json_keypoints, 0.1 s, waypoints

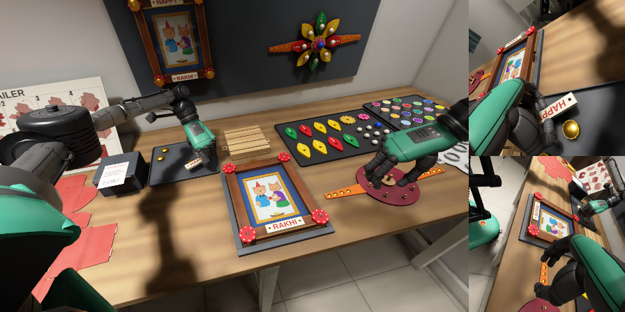R 546 -85 122, 0 0 -100, -40 92 0, 35, tips 15 22 124, 24 72 125, 7 72 125, -10 40 66, -21 39 60. L 493 407 25, 0 0 -100, 40 92 0, 7, tips 18 -31 106, 18 -62 108, 6 -44 71, -10 -40 62, -21 -40 56. Base. Head 30 35. Camera 140 44 483, 62 41 -67, 49 -87 -7
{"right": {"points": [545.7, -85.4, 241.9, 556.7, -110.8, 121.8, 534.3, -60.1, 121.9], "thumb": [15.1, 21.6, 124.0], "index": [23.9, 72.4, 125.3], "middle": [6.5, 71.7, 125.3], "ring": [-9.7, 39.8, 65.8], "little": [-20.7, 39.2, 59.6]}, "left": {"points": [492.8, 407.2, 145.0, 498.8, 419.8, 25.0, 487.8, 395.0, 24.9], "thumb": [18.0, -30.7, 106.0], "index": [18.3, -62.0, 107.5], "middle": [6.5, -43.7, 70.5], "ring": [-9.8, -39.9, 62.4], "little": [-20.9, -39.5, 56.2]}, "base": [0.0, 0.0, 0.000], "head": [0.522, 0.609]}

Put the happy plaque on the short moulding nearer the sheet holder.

{"right": {"points": [545.3, -85.5, 241.6, 556.4, -110.9, 121.6, 534.0, -60.1, 121.6], "thumb": [15.2, 21.1, 124.5], "index": [23.8, 72.1, 125.0], "middle": [6.4, 71.1, 124.9], "ring": [-9.8, 39.8, 66.3], "little": [-21.2, 38.7, 59.9]}, "left": {"points": [503.3, 389.5, 185.0, 507.1, 399.2, 65.0, 499.3, 380.8, 64.9], "thumb": [18.2, -33.0, 105.1], "index": [18.8, -59.1, 106.3], "middle": [6.5, -43.7, 69.3], "ring": [-9.8, -39.9, 59.7], "little": [-20.3, -39.5, 54.9]}, "base": [0.1, -0.2, 0.000], "head": [0.522, 0.608]}
